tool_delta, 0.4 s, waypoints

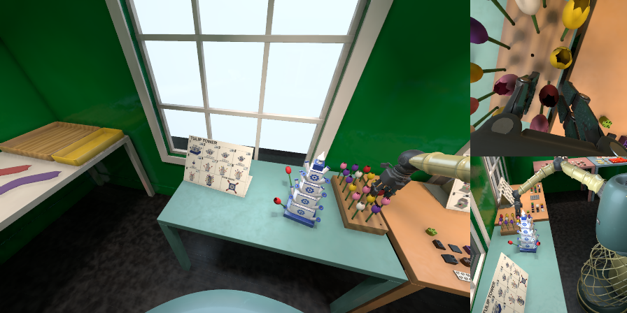R 723 648 541, 2 99 11, 97 1 -24, 44. Base. Camera 792, 0 61 79, 100 0 0

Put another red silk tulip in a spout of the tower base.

R499500500500500500480 B500500500
